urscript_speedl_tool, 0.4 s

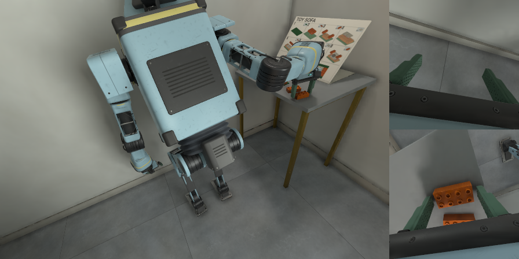R 456 510 795, -1 100 0, -98 -1 -20, 78. L -497 1015 840, -1 84 54, 91 -21 35, 110. Base. Camera 1251, -11 63 77, 98 18 0

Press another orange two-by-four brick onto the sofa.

speedl(in_tool([0.000, -0.001, 0.000, 0.00, 0.00, 0.00]), a=5) # right
rq_move(132) # right
speedl(in_tool([0.000, 0.000, 0.000, 0.00, 0.00, 0.00]), a=5) # left
rq_move(0) # left
set_base([0.000, 0.000, 0.000])
